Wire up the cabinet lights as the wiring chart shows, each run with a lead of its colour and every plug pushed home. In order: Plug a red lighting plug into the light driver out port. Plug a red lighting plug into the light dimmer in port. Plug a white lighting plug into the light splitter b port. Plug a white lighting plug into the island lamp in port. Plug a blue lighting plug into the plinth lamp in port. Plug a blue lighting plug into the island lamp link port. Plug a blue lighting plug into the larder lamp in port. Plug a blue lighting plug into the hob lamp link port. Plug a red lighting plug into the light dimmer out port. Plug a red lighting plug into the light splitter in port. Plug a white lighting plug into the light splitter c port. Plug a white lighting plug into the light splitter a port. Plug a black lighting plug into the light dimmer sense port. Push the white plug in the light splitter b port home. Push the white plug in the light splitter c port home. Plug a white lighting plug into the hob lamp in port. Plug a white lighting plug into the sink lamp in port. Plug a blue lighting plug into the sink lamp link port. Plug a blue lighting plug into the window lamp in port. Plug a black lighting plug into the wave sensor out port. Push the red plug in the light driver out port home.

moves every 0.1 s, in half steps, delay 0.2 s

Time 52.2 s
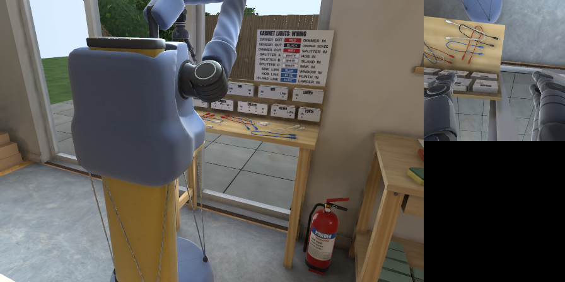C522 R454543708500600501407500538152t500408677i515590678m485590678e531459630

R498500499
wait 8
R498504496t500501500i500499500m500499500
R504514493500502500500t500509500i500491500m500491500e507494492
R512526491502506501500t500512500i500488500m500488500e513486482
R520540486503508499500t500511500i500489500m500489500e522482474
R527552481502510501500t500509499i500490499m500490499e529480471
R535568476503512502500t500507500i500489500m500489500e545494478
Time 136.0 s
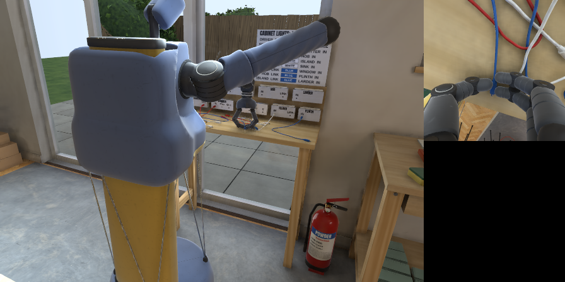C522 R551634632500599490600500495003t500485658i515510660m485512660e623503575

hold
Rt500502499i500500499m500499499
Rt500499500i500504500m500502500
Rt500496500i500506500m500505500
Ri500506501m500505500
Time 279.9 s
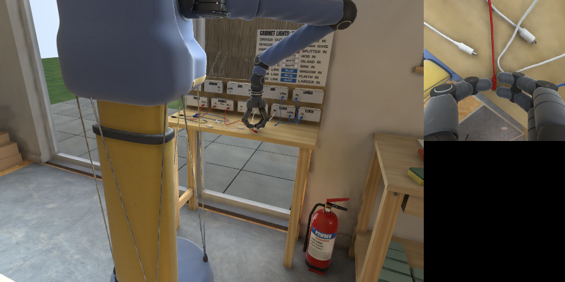C522 R564629619502600496595500530006t500485658i515513660m485513660e635487565

R497510501t500502500i500498500m500498500e502500497
R498508499t500497503i500502502m500503502
R498506499
R498508499t500498501i500502501
R498508499
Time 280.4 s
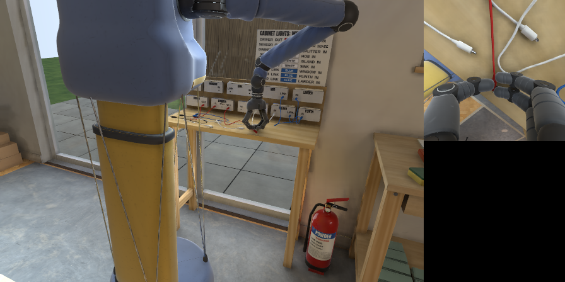C522 R564631619501600497595500530000t500488658i515511659m485511659e635488565

R497506498
R497506498
R498500499
hold
hold
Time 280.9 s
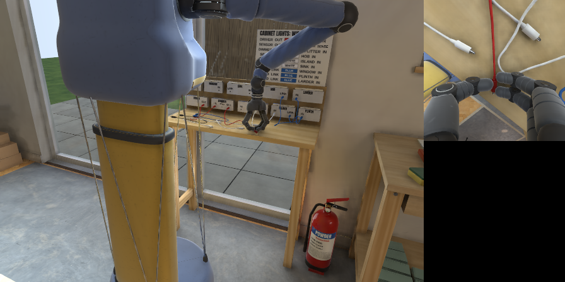C522 R564633618501600497595500530004t500486658i515512660m485513660e634489565

hold
hold
hold
R498500499
R502502497500498500500
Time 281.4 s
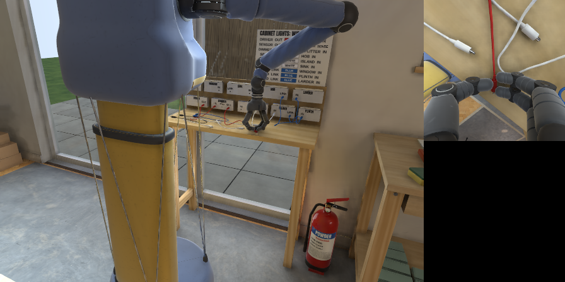C522 R564632619501600497595500530004t500486658i515512660m485513660e635489565

R509502493500496500500
R515502490500494500500
R522502487500492500500
R525504485500490500500
R523504485501492498500
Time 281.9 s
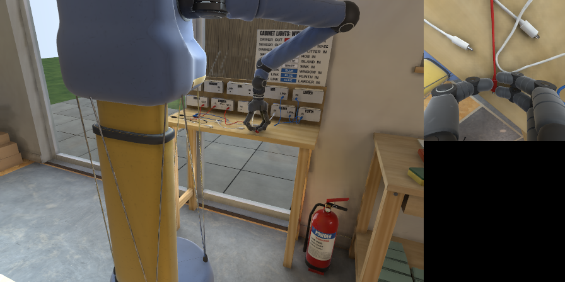C522 R567633617501600497594500533004t500486658i515512660m485513660e636488561

R518502490501494498500m500499500
R510500494500496500500
R502500497
hold
R498502499
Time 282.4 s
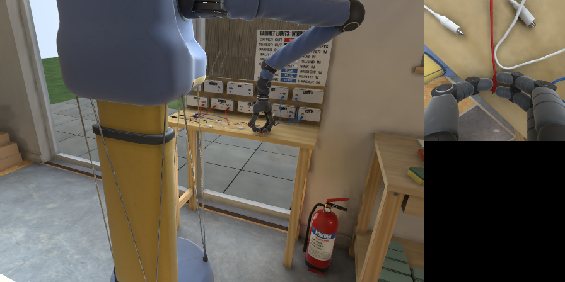C522 R572633614501600497592500539004t500486659i515512660m485513660e637488556

Rm500498499
Rt500501500
R498498499t500492500i500508500m500507499
R498492499498500499500t500490500m500509499
R495490504497500498500
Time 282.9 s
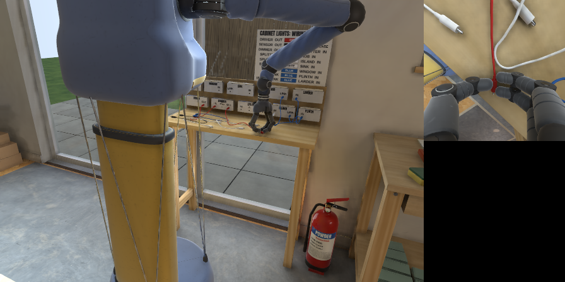C522 R572633614501600497592500539004t500486659i515512660m485513660e637488556

R491488511495500497500t500497500m500504500
R489488514493500496500
R489490514493500496500t500501500
R490494513t500501500
R492498509497500498500
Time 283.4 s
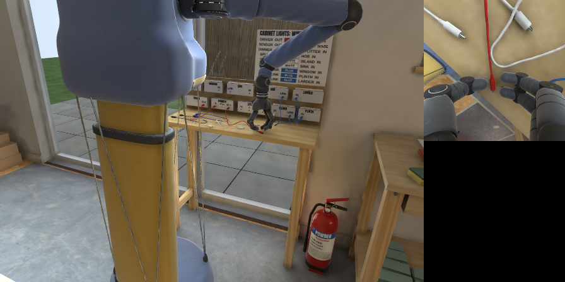C522 R571630617504600492592500539021t500477659i515520660m485521659e635487563

hold
R497500501
hold
hold
hold
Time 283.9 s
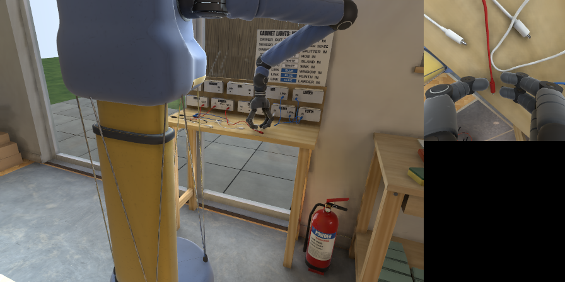C522 R570630619504599491592500539020t500478659i515520660m485521659e634486567

R496500500500496500500
R494500499500490500500
R492500498500486500500
R492502498500486500500
R492502498500488500500
R495502497500490500500
R497500498500494500500
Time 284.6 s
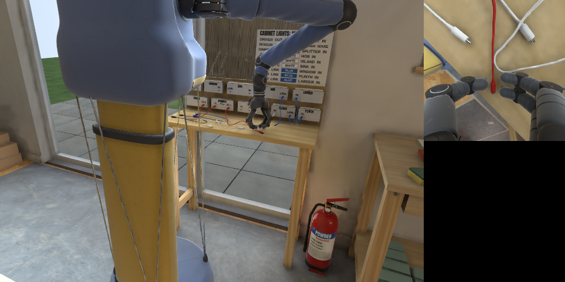C522 R569630618505599491588500548020t500478659i515520660m485521659e634487568

R497500498500496500500
hold
hold
hold
R498502499500502500500
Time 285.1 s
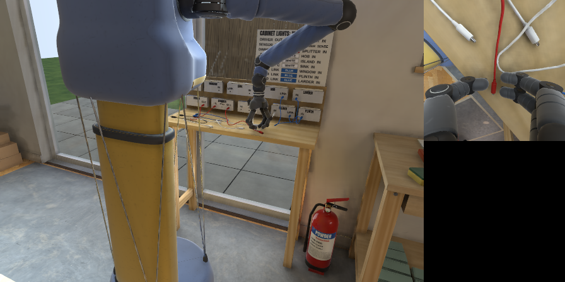C522 R568630618505599491585500552020t500478659i515520660m485521659e634487568

R499506497500504500500
R500510496
R501510494
R502510492
R502510492
R501508494501502498500e500496500
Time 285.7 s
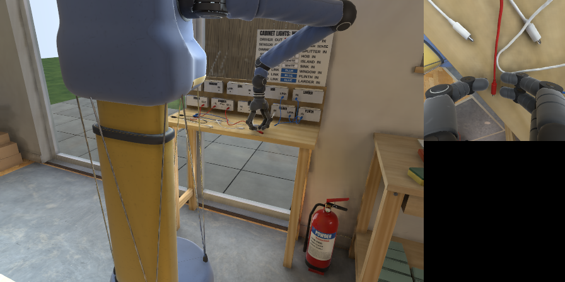C522 R569632617505599491586500550020t500478659i515520660m485521659e634488567

R500506496e499496502
R499504497500500500500e500502496
R499504495e501502494
R500504496e500500496
R500506496e501502494
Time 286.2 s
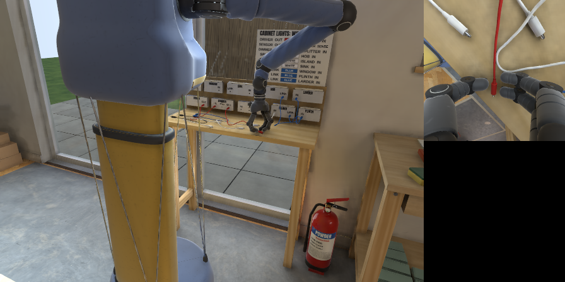C522 R570634616505599491587500550020t500478659i515520660m485521659e634488567

R501506494
R498500499
hold
Ri500502501
hold
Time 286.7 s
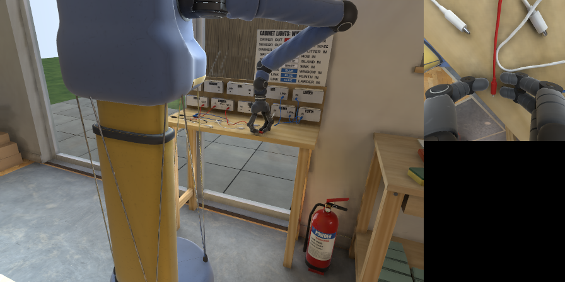C522 R570634616505599491587500550020t500478659i515520660m485521659e634488567

R497500498
hold
Rt500502500i500499501m500499501
Rt500505500i500495500m500496501
hold
Rt500504500i500495500m500495500
Rt500503500i500495500m500495500
R499500497t500503500i500495500m500495500
